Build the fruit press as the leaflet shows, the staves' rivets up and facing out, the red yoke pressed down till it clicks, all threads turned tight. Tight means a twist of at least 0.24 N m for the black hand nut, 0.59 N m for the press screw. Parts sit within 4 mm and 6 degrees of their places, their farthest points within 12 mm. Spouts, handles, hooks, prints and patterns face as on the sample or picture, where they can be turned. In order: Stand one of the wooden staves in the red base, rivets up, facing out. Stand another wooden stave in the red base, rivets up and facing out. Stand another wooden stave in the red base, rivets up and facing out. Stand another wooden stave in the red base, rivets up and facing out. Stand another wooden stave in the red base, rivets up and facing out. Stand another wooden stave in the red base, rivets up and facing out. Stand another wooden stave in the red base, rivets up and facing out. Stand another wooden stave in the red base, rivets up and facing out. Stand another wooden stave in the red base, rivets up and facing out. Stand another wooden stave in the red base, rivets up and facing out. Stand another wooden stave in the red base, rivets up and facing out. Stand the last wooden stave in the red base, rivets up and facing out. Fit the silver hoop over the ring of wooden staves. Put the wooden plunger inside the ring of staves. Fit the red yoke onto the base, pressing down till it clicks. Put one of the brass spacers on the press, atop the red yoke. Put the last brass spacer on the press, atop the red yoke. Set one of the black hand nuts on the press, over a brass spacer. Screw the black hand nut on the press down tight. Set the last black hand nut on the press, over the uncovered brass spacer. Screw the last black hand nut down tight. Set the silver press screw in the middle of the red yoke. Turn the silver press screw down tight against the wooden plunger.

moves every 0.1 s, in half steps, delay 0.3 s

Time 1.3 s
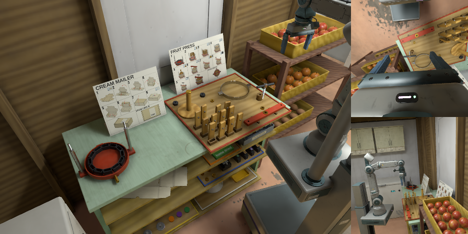C542 R635647518500600500403500476110e668598436

hold
R500496500
R500484500e500484500
R500466500e500466500
R500452500e500454500
R500444500e499454502
R500450500e499456502
R500456500e500458500
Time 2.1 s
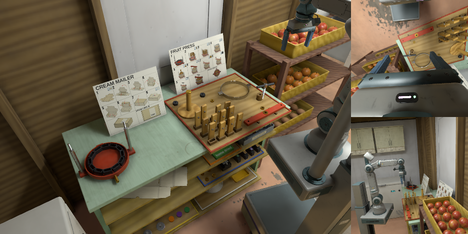C542 R635641518500600500403500476110e668592436

R502460501e500458500
R500458500e500458500
R500460500e500458500
R500464500e500458500
R500476500e501462498
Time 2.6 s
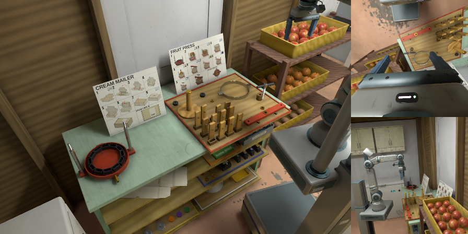C542 R635629518500600500403500476110e668581436

hold
hold
hold
hold
hold
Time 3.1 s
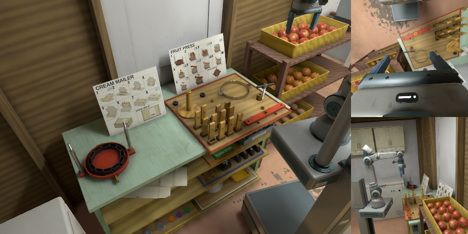C542 R635624518500600500403500476110e668574436

B500500501
B499500504
B499500510
B498500517
B497500524
B496500529
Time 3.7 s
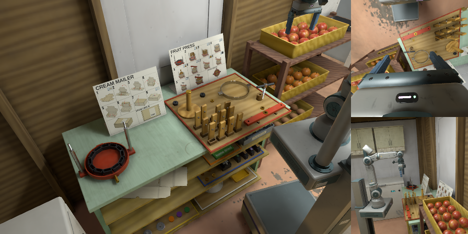C542 R635624518500600500403500476110e668574436

B495500535
B495500540
B494500545
B493500550
B492500555
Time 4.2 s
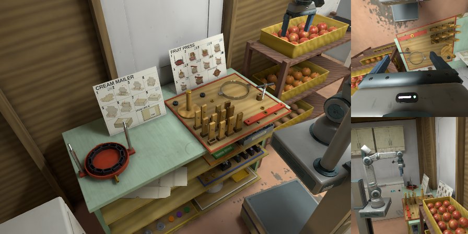C542 R625624511500600500406500465110e668574434

B492500560
R498500499 B491499565
B491499569
B490499573
B490499576
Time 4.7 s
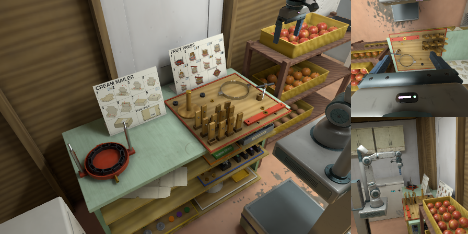C542 R610624497500600500415500447110e668574430

B489499580
B489499582
B488499585
B488499587
B488499589
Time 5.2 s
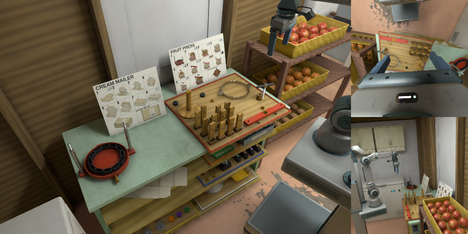C542 R596624473500600500433500426110e669574425

B488499589
B488499590
B488499591
B488499591
B488499590
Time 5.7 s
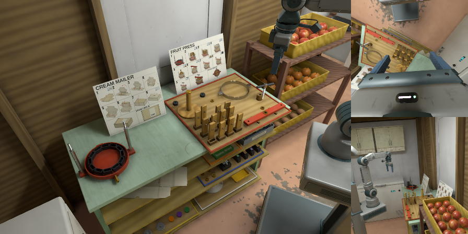C542 R587624443500600500460500408110e673574419

B488499589
B488498588
B488498587
B489499584
B489499580
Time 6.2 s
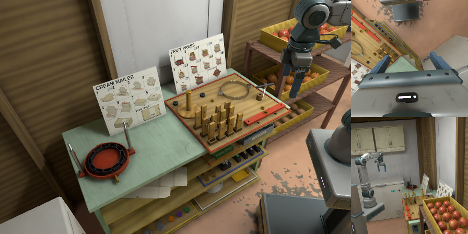C542 R589624410500600500491500400110e677574415

B490499577
B490499575
B490499572
B490499568
B491499563
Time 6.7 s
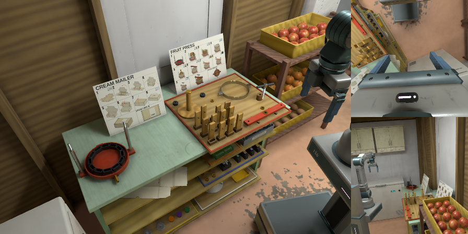C542 R600624383500600500520500402110e683574413

B493499558
B493499553
B494499549
B494499544
R499498502 B495499538
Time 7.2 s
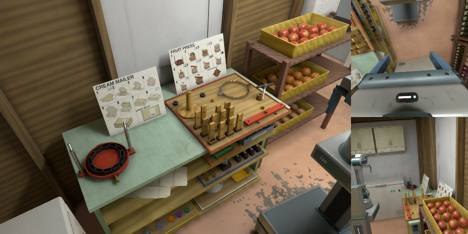C542 R612624366500600500540500408110e686574413

B495499532
B497499526
B497499521
B498499515
R499500502 B499499510
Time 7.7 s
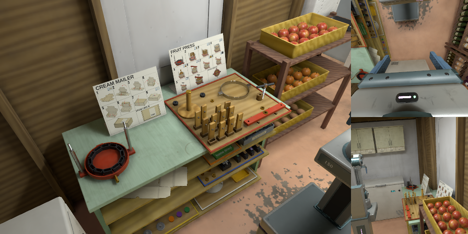C542 R622624356500600500552500415110e689574413

B501499503
B507499500
B516499497
B527499496
B537499497
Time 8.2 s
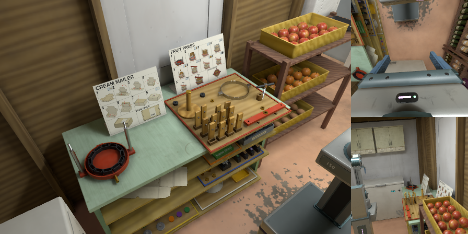C542 R624623354500600500555500417110e690574413

B546499497
B553499495
B559500494
B565500493
B569500490
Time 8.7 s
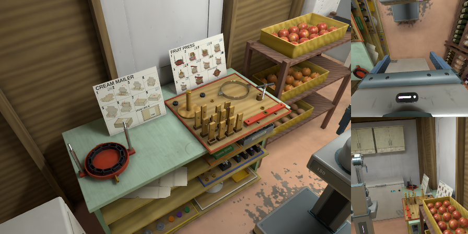C542 R605624346500600500552500415110e673574402

B571500487
B571500488
B571500487
B568500487
B564500487
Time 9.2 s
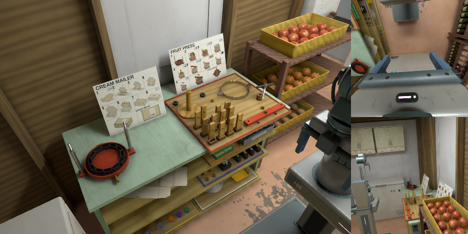C542 R572624331500600500548500412110e642574384

B559500488
B552500488
R500500500 B544500490
B535500492
B526500494
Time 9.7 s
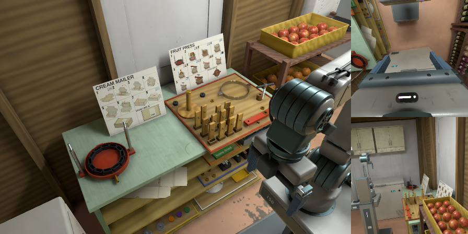C542 R543624320500600500545500411110e618574372

B515500496
B506500497
B502500494
B503500487
B505500479
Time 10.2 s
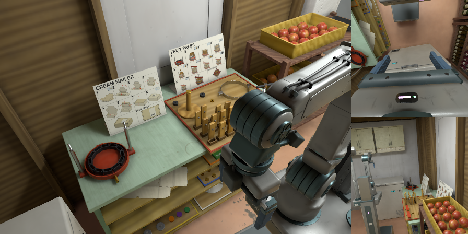C542 R529624315500600500543500410110e602574364

B508500471
R499500502 B511500465
B513500459
B514500453
B516500447
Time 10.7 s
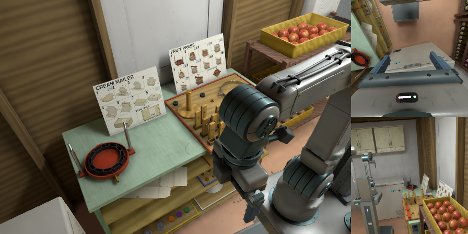C542 R523624321500600500536500407110e600574364

B518499441
B520499436
B521499431
B522499427
R499500502 B523499422
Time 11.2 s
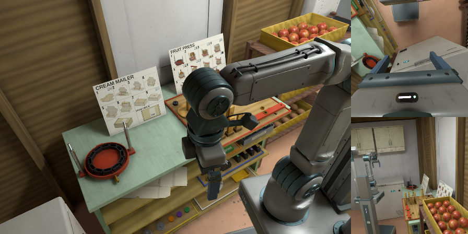C542 R507624336500600500517500401110e591574363

B525498419
B526498416
B526498414
B526498413
B527498412
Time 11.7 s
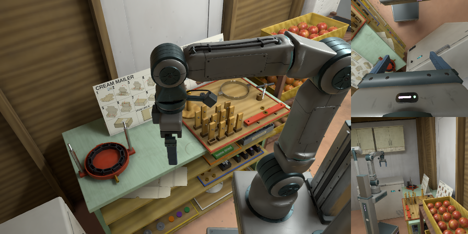C542 R491624363500600500489500401110e579574365

B527498411
B527498411
R502500501 B527498412
B527498414
B526498417
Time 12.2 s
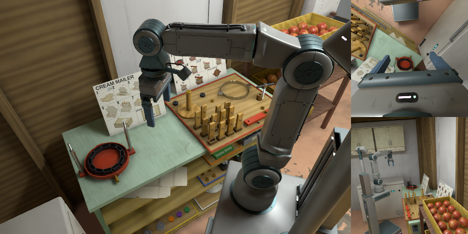C542 R482624396500600500458500409110e567574371

B524498419
B523498423
B522498427
B521498433
B520498438
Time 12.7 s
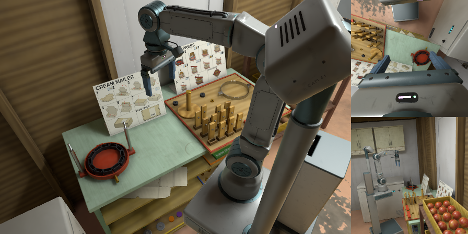C542 R485624429500600500433500426110e558574380

B518499443
B516499449
B514499455
B512499460
R498500499 B510499467
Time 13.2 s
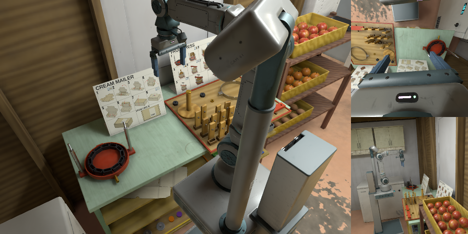C542 R492624453500600500418500442110e553574388

R499500497 B508499474
B505499482
B503499490
hold
hold
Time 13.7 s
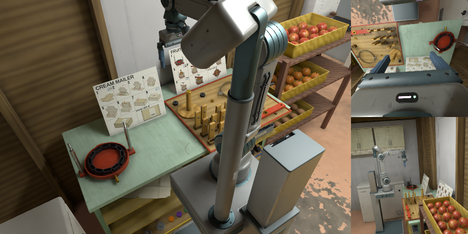C542 R498624463500600500413500451110e551574392

hold
R500492500 B500500500
R500482500
R503472503500494500500
R507474509500488500460
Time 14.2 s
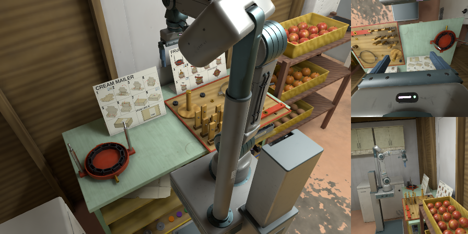C542 R498623464500600500412500452110e551574393

R513508520500474500460
R518552529500462500460
R524592538500452500460
R528614542500446500460
R530624544500444500490
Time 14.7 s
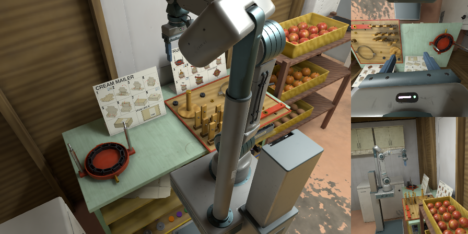C542 R501624467500600500422500438067e550574394

R528626542500444500500
R528626542502442501500
R528626542502442501500
R530626544502444501500
R528624544502444501500
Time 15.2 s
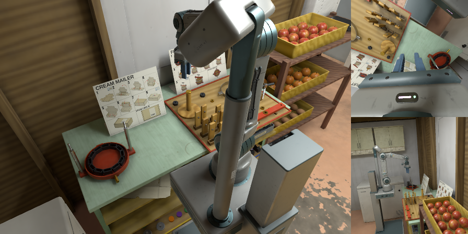C542 R508655478500600500461500408026e546574402

R528624544503442499500
R528624544501442498500
R528624544500444500500
R528622542500446500500
R524606536502452501500
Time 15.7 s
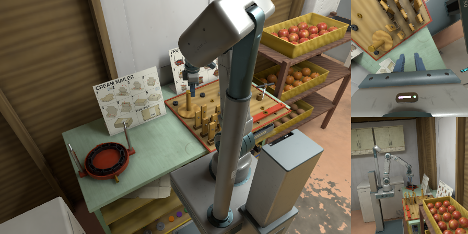C542 R515685488500600500506500400026e537576415

R518586529502460501500
R511554520502474501500
R506526511502486501500
R502508505
R500502500
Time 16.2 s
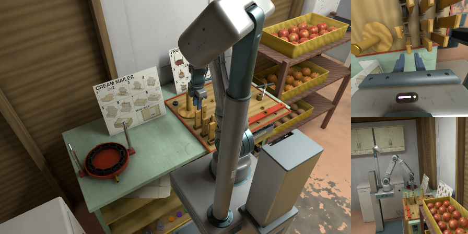C542 R521713498500600500548500412026e529587442

hold
hold
hold
hold
hold
R500506500
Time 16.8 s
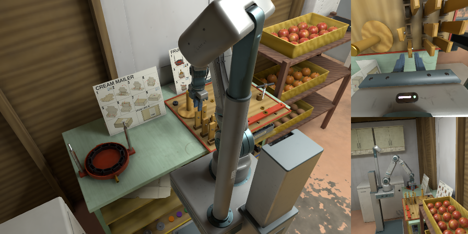C542 R522715498500600501550501413026e529587443

R501516498
R501532498498500499500
R501540498
R500534500
R502520501
R500508500
R500502500
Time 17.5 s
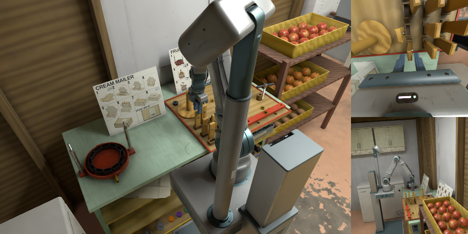C542 R522720498500600500550500413026e528590447

hold
R500500500500500500474
hold
hold
hold
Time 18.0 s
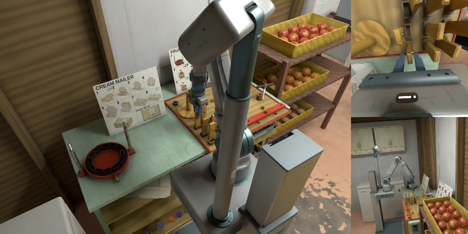C542 R522723498500600500550500413020e528591449

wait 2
R500492500
R498480499
R494456498500504500500
R485438494500510500500
R458438485499526502500
R431452479500544500500
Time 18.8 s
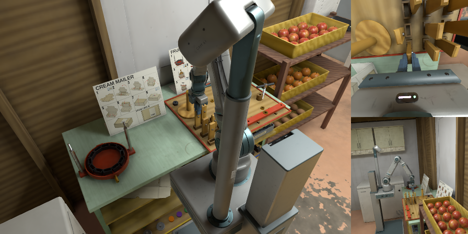C542 R522720498500600500550500413011e528589445

R404476472500560500500
R387494465498570499500e437504470
R381502463498576499500
R379504464500576500500
R381504465500576500500
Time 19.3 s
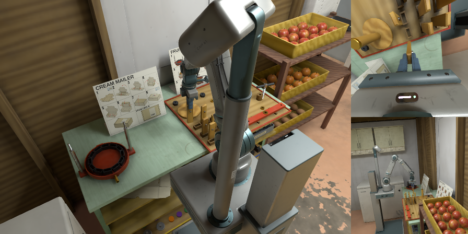C542 R505709493500600500516500401011e520585434

R381502465499578502500
R381502465500578500500
R379504462500578500500e425528461
R379504464500578500500e424534458
R379502464500578500500e428538460
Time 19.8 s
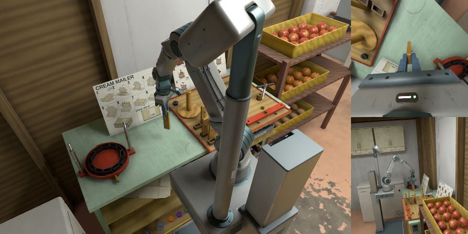C542 R477709485500600500456500410011e506588428

R381502465500578500500e430540461
R381504465499578502500e432546460
R381504465499576502500
R381502465500576500500
R380502466500578500500
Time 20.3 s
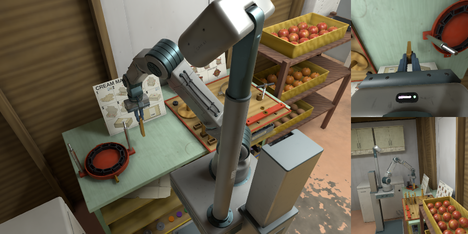C542 R442710474501600500406500466011e483600416

R379504464500578500500
R381504465502576501500
R386504467502574501500
R404508472499562502500
R427512479499548502500
